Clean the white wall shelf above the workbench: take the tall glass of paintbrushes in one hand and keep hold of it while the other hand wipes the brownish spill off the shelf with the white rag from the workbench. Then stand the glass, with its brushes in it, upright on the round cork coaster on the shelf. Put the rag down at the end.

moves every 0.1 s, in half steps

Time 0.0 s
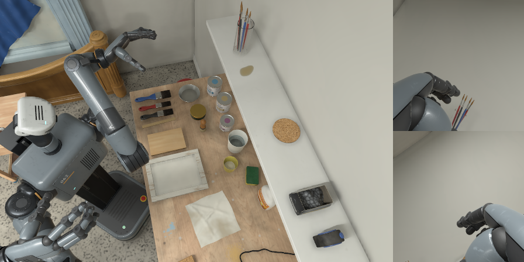C563 R432645279534512593590469471096t517487622i529606624m506607625r482607621e403739242 L463661406596518480474544414096t517513622i529394623m506393625r482393621e450710333

hold
L507502504498496499500
L518504510494490498500e525528508
L532506517489482496500e552552526
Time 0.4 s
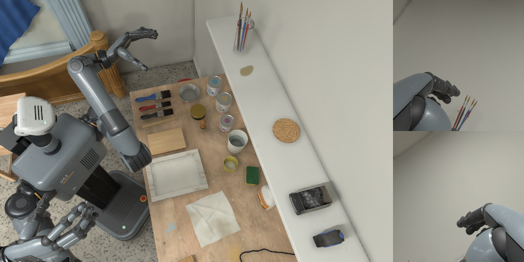C563 R432645279534512593590469471096t517487622i529606624m506607625r482607621e403739242 L465661408597517484479541411096t517513622i529394623m506393625r482393621e452713334

L545508522482474496500e569572545
L554512527480470495500e573586559
L557512530481468494500e563588564
L560514535479470493500e543580548
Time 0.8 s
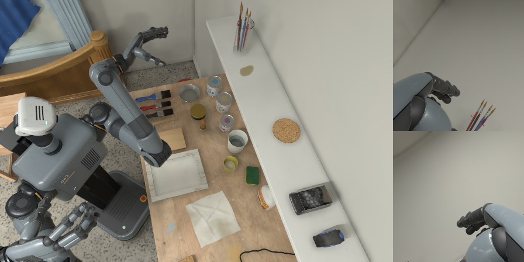C563 R433645279534513593590469471096t517487622i529606624m506607625r482607621e403739242 L477663414599513504500528404096t517513622i529394623m506393625r482393621e467730345

L567518544479472493500e526574536
L572522554479476493500
L578528563482484492500
L580532570484492490500
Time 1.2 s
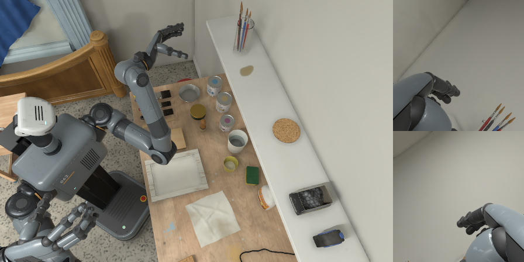C563 R432645279534512593590469471096t517487622i529606624m506607625r482607621e403739242 L491667425598510517515515402096t517513622i529394623m506393625r482393621e471743352

L578534573486498491500
L574534574490504492500
L571534575492508491500
L566534571492510491500
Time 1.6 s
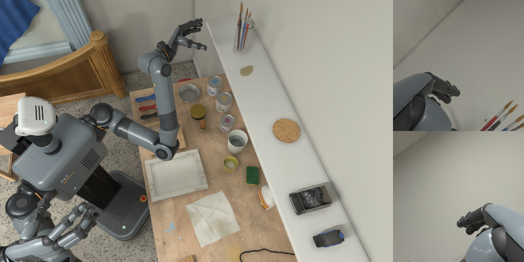C563 R432645279534512593590469471096t517487622i529606624m506607625r482607621e403739242 L510675442599504513513505401096t517513622i529394623m506393625r482393621e474747358

L563534568492510491500
L555528557494508494500
L540520543495504496500
L523510525497502497500
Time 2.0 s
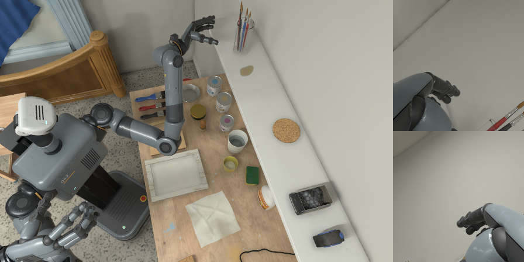C563 R433645280534513593590469471096t517487622i529606624m506607625r482607621e403739242 L520680452600501508508500400096t517513622i529394623m506393625r482393621e476747363

L508504509
hold
L499498497
hold
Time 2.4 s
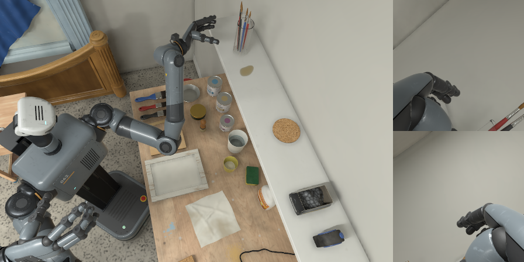C563 R432645279534512593590469471096t517487622i529606624m506607625r482607621e403739242 L521681453600500508508500400096t517513622i529394623m506393625r482393621e476747364

Le504520527
Le506548555
L499502502e504558573
Le501558583
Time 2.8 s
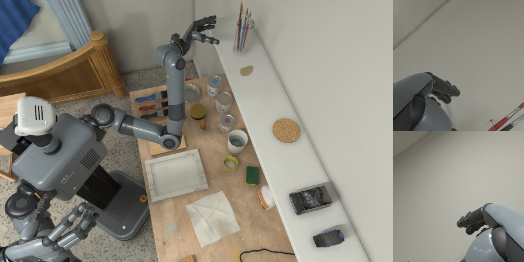C563 R432645279534512593590469471096t517487622i529606624m506607625r482607621e403739242 L521681453600500508508500400096t517513622i529394623m506393625r482393621e477755373

L499502502e495550587
Le489546587
Le484540590
L500500500e480536590
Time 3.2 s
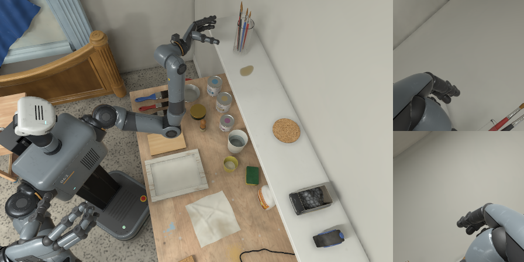C563 R432645279534512593590469471096t517487622i529606624m506607625r482607621e403739242 L521681453600500508508500400096t517513622i529394623m506393625r482393621e475766392

L499502502e475528591
Le479518567
hold
hold
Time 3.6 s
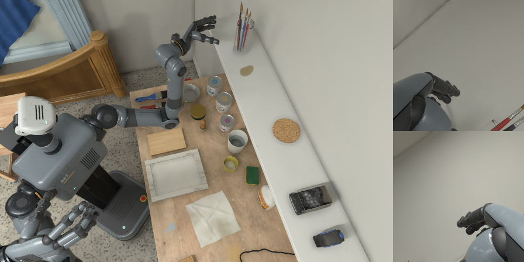C563 R432645280534513593590469471096t517487622i529606624m506607625r482607621e403739242 L521681454600500508508500400096t517513622i529394623m506393625r482393621e472770405

hold
hold
L518500502t500499500i500501500m500502500r500502500
L538500507m500501500r500505500
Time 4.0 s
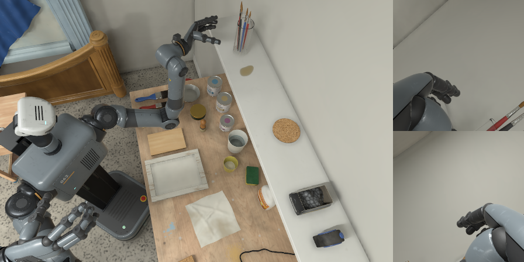C563 R432645279534512593590469471096t517487622i529606624m506607625r482607621e403739242 L522681453600500508508500400096t517512622i529394624m506393625r482394621e472770405

L559502507t500491503i500505502m500504501
L571500508t500497501i500503501m500504500e503490503
L576500507e504486506
L574500506e505484504
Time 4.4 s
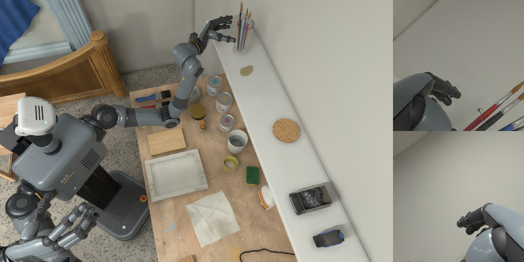C563 R432645279534512593590469471096t517487622i529606624m506607625r482607621e403739242 L537681455600500508508500400093t517508623i529398625m506398625r482398621e473767405

L568500506
L559500506
L547500504
L537500502
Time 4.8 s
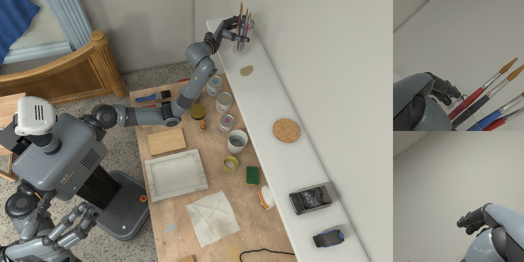C563 R432645279534512593590469471096t517487622i529606624m506607625r482607621e403739242 L551681456600500508508500400094t517508623i529398625m506398625r482398621e474764405

L520500503
hold
hold
L498500499
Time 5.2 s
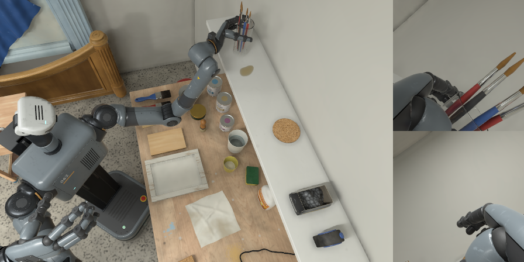C563 R432645279534513593590469471096t517487622i529606624m506607625r482607621e403739242 L552681456600500508508500400094t517508623i529398625m506398625r482398621e474763405

Lt500496500i500503500m500503500r500503500
Lt500493500i499505500m500505500r500505500
Li500505500m500505500r500505500
Lt500495500i500504500m500505500r500505500
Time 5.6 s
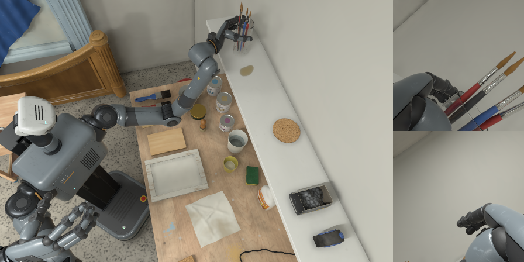C563 R432645279534513593590469471096t517487622i529606624m506607625r482607621e403739242 L552681456600500508508500400082t517502623i528404625m506403625r483403621e474763405

Lt500494500i500505500m500505500r500505500
Lt500493500m500505500r500505500
Lt500493500i500504500m500505500r500505500
Lt500494500i500505500m500505500r500505500
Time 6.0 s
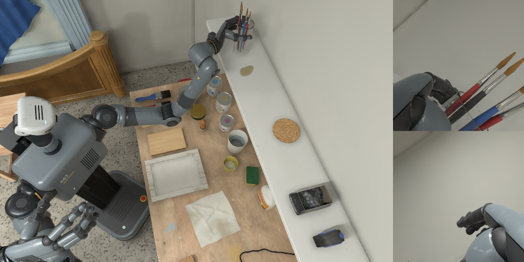C563 R432645279534513593590469471096t517487622i529606624m506607625r482607621e403739242 L552681456600500508508500400069t517494623i528409625m506409625r483409621e474763405

Lt500494500m500505500r500505500
Lt500495500i500505500m500505500r500505500
Lt500495500i500505500m500505500r500505500
Lt500501500i500505500m500505500r500505500
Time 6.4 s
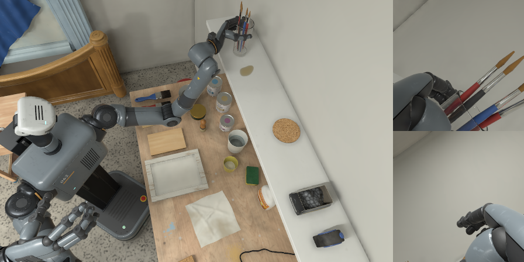C563 R432645279534512593590469471096t517487622i529606624m506607625r482607621e403739242 L552681456600500508508500400057t517489623i527415625m506416625r484415621e474763405

Li500505500m500505500r500505500
Li500505500m500505500r500505500
Li500505500m500505500r500505500
Li500505500m500505500r500499500
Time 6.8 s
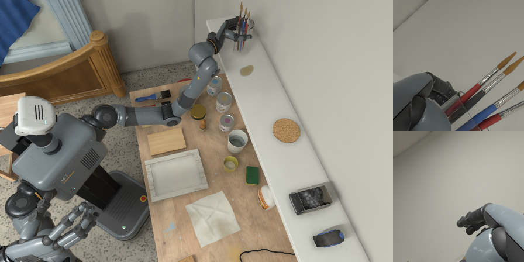C563 R432645280534513593590469471096t517487622i529606624m506607625r482607621e403739242 L552681456600500508508500400055t517492623i527420625m506421625r484420621e474763405

Li500501500m500501500
Lt500487499i500505499m500502499r500501500
Lt501475497i499510498m500505498r500503500
Lt502467495i499516497m500509498r500504500
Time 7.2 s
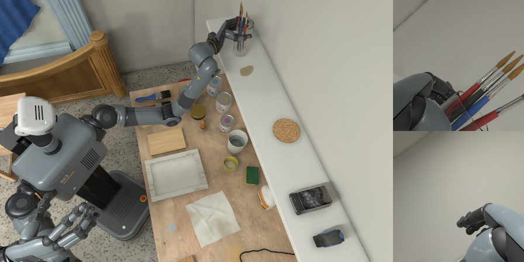C563 R432645279534512593590469471096t517487622i529606624m506607625r482607621e403739242 L553681456600500508508500400050t517488623i526422624m506422624r484420621e474763405

R499500502 L497496501t502470495i499516497r500505499
R508506503 L492480499t502470495i499518497m500511498
R515512505502500501500 L481460494500502500500
R524518504503502503500 L458458473500510500500t503470494
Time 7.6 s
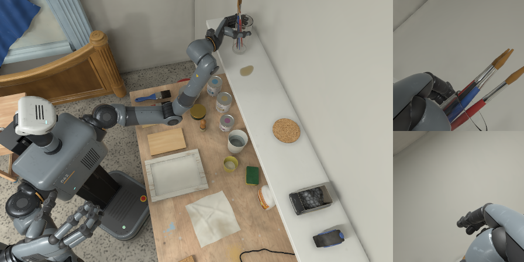C563 R435647280534512593590469470096t517487622i529606624m506607625r482607621e403740242 L550676455600500506506500400049t516488623i526423624m506422624r484420621e475760405

R528522503503502503500 L436468453500520500500e502500494
R535528503505502504500 L422482437500528500500e499512489
R544532509505504504500 L418492432500532500500e500512483
R549534511505504504500 L420498430500534500500e501508477
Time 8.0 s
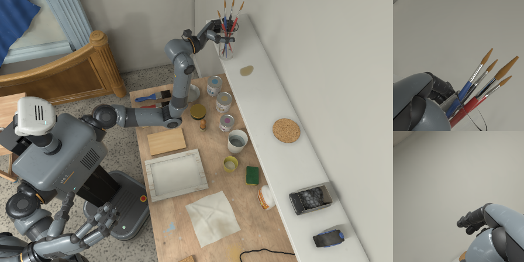C563 R444653282536510593591473467096t517487622i529606623m506607625r482607621e404746244 L534673441599499486486500401049t516487623i526422624m506422624r484420621e476761402

R551538511504504506500 L422498427500536500500e504500476
R552538509504504506500 L429498418501536503500e507494473
R552536509504504506500 L438498411501538503500e508490469
R551536507507502504500 L453500403500538500500e507490462
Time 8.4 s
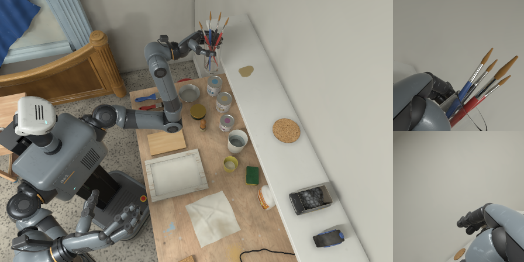C563 R455661284538509592591478464096t517487622i529606623m506607625r482607621e405753247 L519674423592500461461500408049t516487623i526422624m506422624r484420621e477761396

R552538509507502504500 L465502399500538500500e506492458
R552538509504504506500 L479502395501536503500
R552538509504504506500 L488502394501536503500
R552536509505504504500 L496502393500536500500
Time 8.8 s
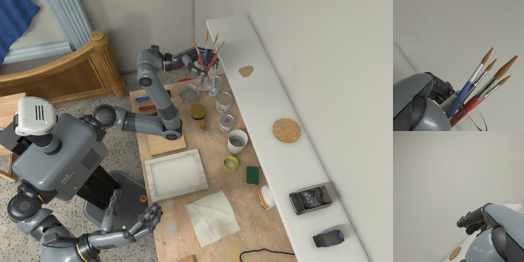C563 R467670286540506592591483462096t517487622i529606623m506607625r482607621e405760250 L514675400579500438438500421049t516487623i526422624m506422624r484420621e477760386

R551538511505504504500 L503502391500536500500t504470495
R549536511504504506500 L508504391500536500500
R552538509506504506500 L510504391500536500500e488512454
R552536509506504506500 L509504393500534500500
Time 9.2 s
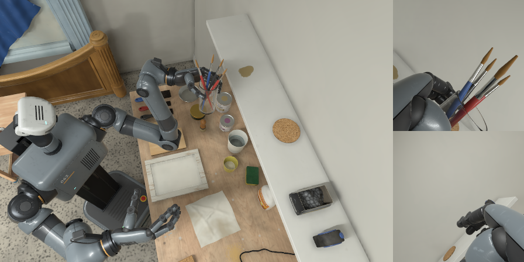C563 R478678287542504591590488459096t517487622i529606623m506607625r482607621e406765254 L516676376560500420420500440049t517488623i526422624m506422624r484420621e475763375

R551536511505504504500 L511504394500534500500
R551536511505504504500 L510504391500536500500
R551538511504504506500 L510502391500534500500
R552538509506504506500 L510502391500534500500
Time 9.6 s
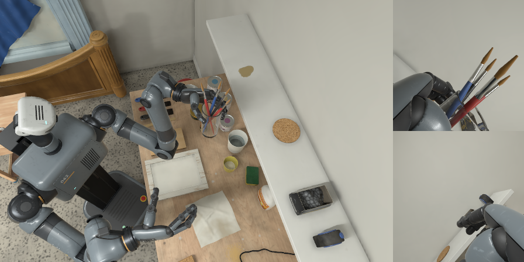C563 R490686290544503590590493456096t517487622i529606623m506607625r482607621e407769258 L517677352538500407407500462049t517488623i526422624m506422624r484420621e471765365

R551536511505504504500e493506496 L510504391500534500500
R547534512505504504500e492504491 L509504393500534500500e488510485
R544532507504504506500 L509504393500532500500e496510501
R539530509504502506500 L510504402500530500500e496504494
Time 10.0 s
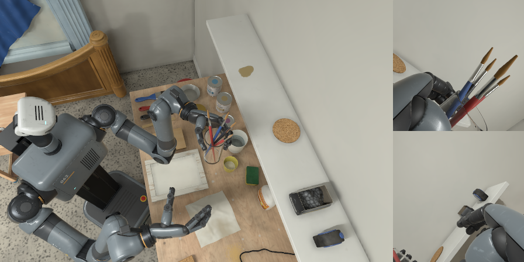C563 R500693291546501589589498454096t517487622i529606623m506607625r482607621e406770258 L518678328514500401401500486049t517488623i526422624m506422624r484420621e469767361

R533524509503502503500 L510504415500526500500e498500495
R525518507 L506502434500520500500e505500510
R516512503502502501500e498498495 L502500456500512500500e505500510
R506504502 L501498479500506500500t504470494
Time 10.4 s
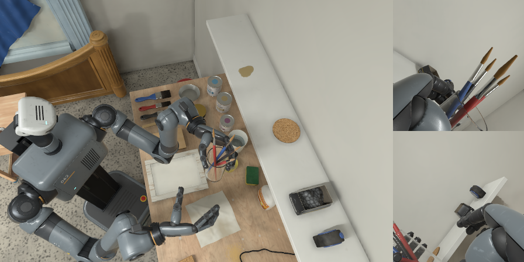C563 R506697292547500588588500453096t517487622i529606623m506607625r482607621e407770259 L519678316501500400400500499049t517488623i526422624m506422624r484420621e469767361

R499500502 L498498495
hold
hold
hold
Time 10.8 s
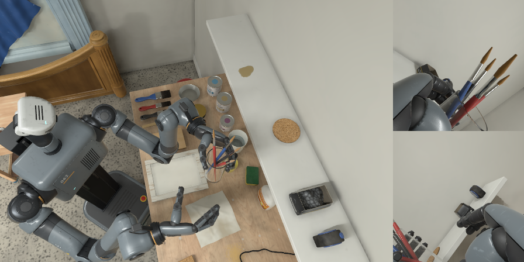C563 R506697293548500588588500452096t517487622i529606623m506607625r482607621e406770259 L519678315500500400400500500049t517487623i526422624m506422624r484420621e468767361

hold
hold
R496498499
hold
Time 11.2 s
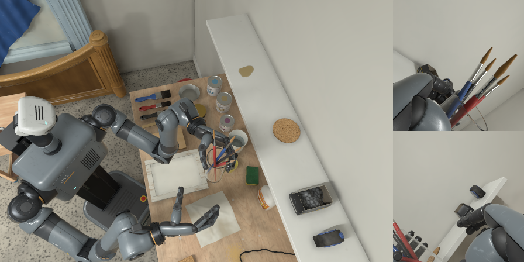C563 R506697292547500588588500453096t517487622i529606623m506607625r482607621e406770259 L519678315500500400400500500049t517487623i526422624m506422624r484420621e468767361

hold
hold
R507500515t500504501i500496501m500495500r500495500
R518498534e508486501
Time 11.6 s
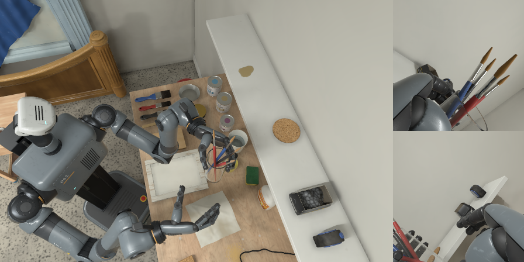C563 R507697294547500588588500453096t517489623i529603624m506604625r482604621e407770259 L519678315500500400400500500049t517487623i526422624m506422624r484420621e468767361

R529498552i500496501m500495500r500495500e513478500
R534498560500500500500t500504501m500499500r500496500e520478511
R536500567t500508502i500496501m500499500e520474511
R534500569t500503500i500497500m500498500e521472513
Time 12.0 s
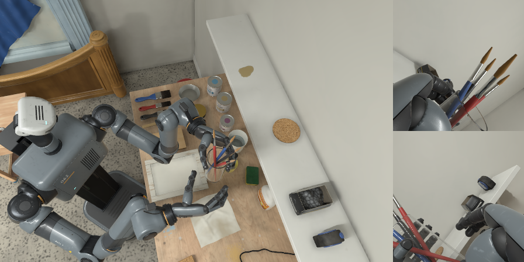C563 R515697307547500588588500453088t517496624i528599625m506602625r483599621e410765261 L519678316500500400400500500049t517487623i526422624m506422624r484420621e469767361

R528498560t500503500i500499500m500499500e517474512
R524498553t500505501i500498501m500498501e514474507
R520500541t500498500i500501500m500499500e511474499
R516500533e507478498
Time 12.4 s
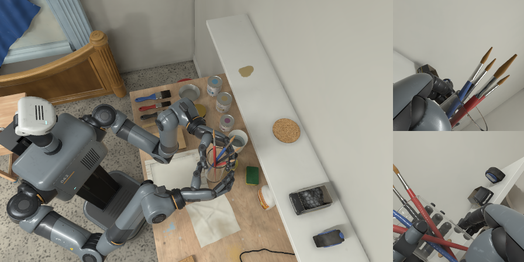C563 R520697318547500588588500453085t517497624i528598626m506600625r483599621e414759262 L519679316500500400400500500049t517487623i526422624m506422624r484420621e469767361

R508498520i500501499e504484499
hold
hold
hold
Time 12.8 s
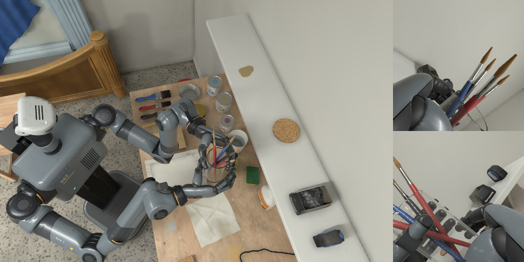C563 R521697319548500588588500452088t517495624i528599625m506599625r483599621e414757262 L519678316500500400400500500049t517487623i526422624m506422624r484420621e468767361

R498500499
Rt500502500i500497500m500497500r500498500
Rt500504500i500495500m500495500r500495500
Ri500495500m500495500
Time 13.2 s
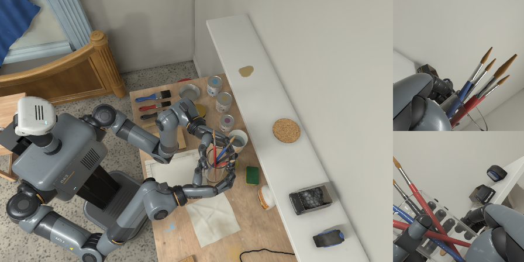C563 R521697319548500588588500452081t517498624i528595625m506596625r483596621e414757262 L519679316500500400400500500049t517487623i526422624m506422624r484420621e468767361

Rt500503500i500495500m500495500r500495500
Rt500503500i500495500m500495500r500495500
Rt500503500i500495500m500495500r500495500
Rt500503500i500495500m500495500r500495500
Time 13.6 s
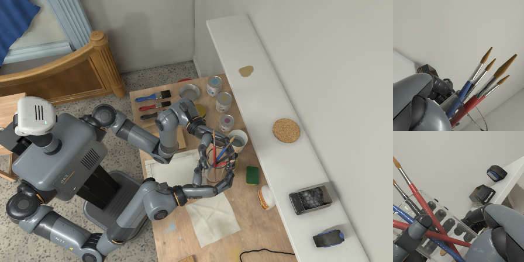C563 R521697319548500588588500452073t517501624i527590625m506591625r484590621e414757262 L519678315500500400400500500049t517487623i526422624m506422624r484420621e468767361

Rt500503500i500495500m500495500r500495500
Rt499503500i500495500m500495500r500495500
Rt499503500i500495500m500495500r500495500
Rt500503500i500495500m500495500r500495500
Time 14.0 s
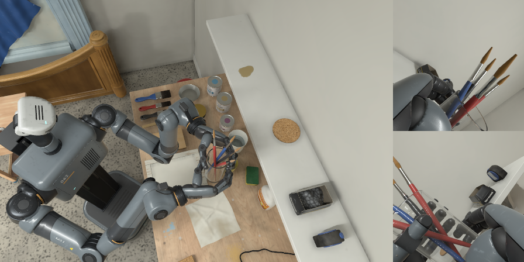C563 R521697319548500588588500452062t517505624i527583625m506584625r484584621e414757262 L519678316500500400400500500049t517487623i526422624m506422624r484420621e468767361

Ri500495500m500495500r500495500
Rt500503500i500495500m500495500r500495500
Rt500503500i500495500m500495500r500495500
Rt500503500i500495500m500495500r500495500
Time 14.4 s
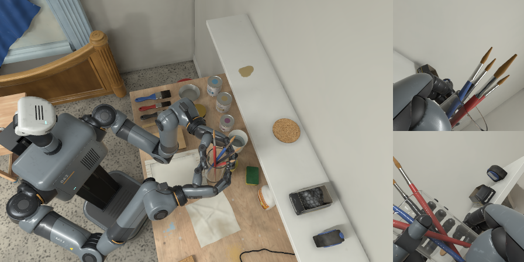C563 R521697319548500588588500452053t517508624i526577625m506578625r485577621e414757262 L519678316500500400400500500049t518487623i526422624m506422624r484420621e468767361

Rt500503500i500499500m500495500r500495500
Rt500504500i500501500m500495500r500495500
Rt500504500m500495500r500498500
Rt500505500i500497500m500499500 Lt501470494r500504500
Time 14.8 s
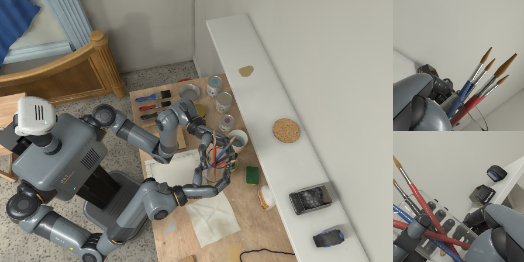C563 R521697319548500588588500452049t517510624i526577625m506573625r485574621e414757262 L519678316500500400400500500049t518487623i526422624m506422624r484420621e468767361

Rt501516498i499490498m500496498r500497499
Rt502527495i499484497m500493497r500495499
Rt502529494i499484496m500491497
Rt502529494i498481496m500488497r500494499
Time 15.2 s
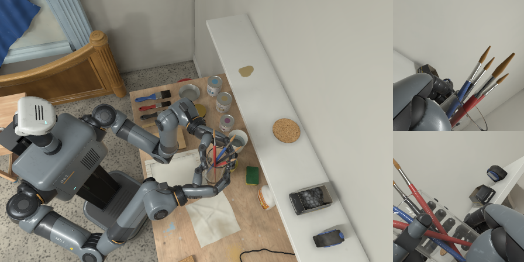C563 R521697319548500588588500452041t516516623i526574624m506573624r485574621e414757262 L519678315501500400400500499048t518487623i526422624m506422624r484420621e468767361

Rt502527494
Rr500494499
Rm500490497
hold
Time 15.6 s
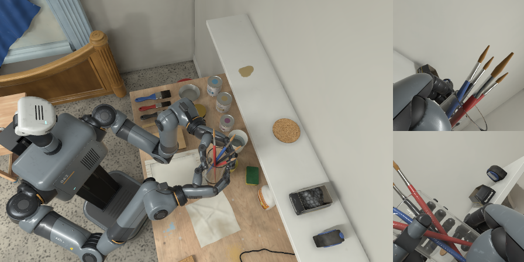C563 R521697319548500588588500452040t516516623i526574624m506571624r485573621e414757262 L519678315501500400400500499048t518487623i526423624m506422624r484420621e468767361

Lt501477496i499513498m500508498r500504500
Lt500492500i500504500m500503500r500501500
Lt500501500i500499500m500499500r500499500
Lt500501500i500499500m500499500r500498500
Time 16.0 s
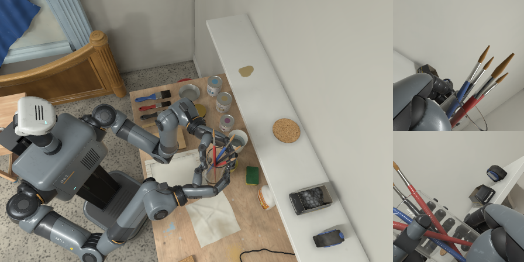C563 R521697319548500588588500452040t516516623i526574624m506571624r485573621e414757262 L519678316500500400400500500052t517490623i526421625m506421625r484419621e468767361

Rt504526495r500494499 Lt500501500i500498500m500498500r500498500
Lt500501500i500498500m500498500r500497500
Lt500504500i501494500m500494500r500495500
Lt500509500i501488500m500489500r499490500
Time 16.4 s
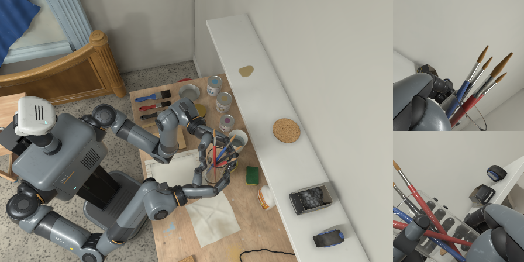C563 R521697319548500588588500452040t517516623i526574624m506571624r485573621e414757262 L519678316500500400400500500057t517491623i527418625m506418625r484416621e469767361

Lt500513500i501485500m500485500r499486500
Lt500512500i501487500m500486500r499488500
hold
hold
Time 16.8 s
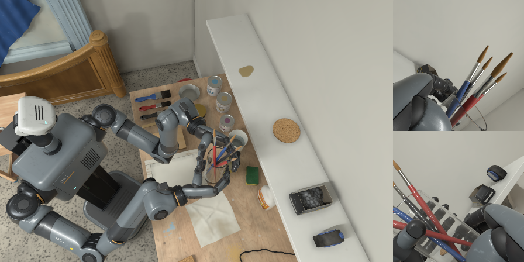C563 R521697319548500588588500452040t517516623i526574624m506571624r485573621e414757262 L519678316500500400400500500088t517506623i528401625m506401625r483401621e469767361

L499500504
R497498497 L499500523
R494498494 L497500546t500499500
R492498491500502500500 L496500573
